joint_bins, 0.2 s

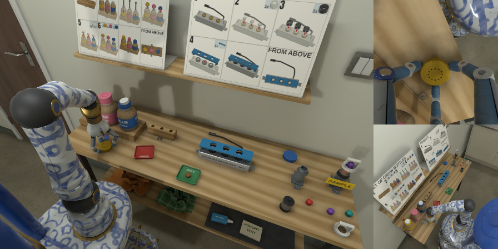R joints -16 -3 11 130 0 52 -93, 329 135 21, 1 -1 -100, -50 86 -1, 58, tips 0 -39 145, 31 18 145, -32 18 145. Torso joints 362. Base. Camera -172 -458 747, 70 27 -66, 36 -93 0

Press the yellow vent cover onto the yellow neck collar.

128 129 128 129 128 126 128 127 128 124 129 134 132 130 122 132 130 128 128 128 128
